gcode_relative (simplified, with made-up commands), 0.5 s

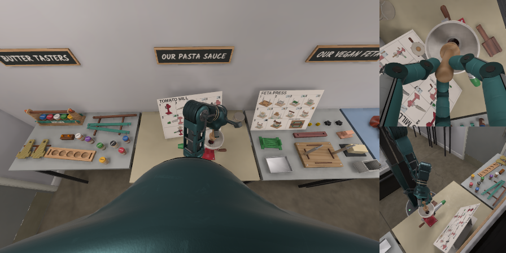R 417 -129 331, 10 -18 -98, -49 85 -21, 17, tips 0 -13 151, 16 9 152, -16 9 152. Base. Camera 98 -2 901, 51 -1 -86, -2 -100 0

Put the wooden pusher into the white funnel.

G91 G1 X1.2 Y0.0 Z-47.8 A1.2 B0.5 C-0.1 S23.9
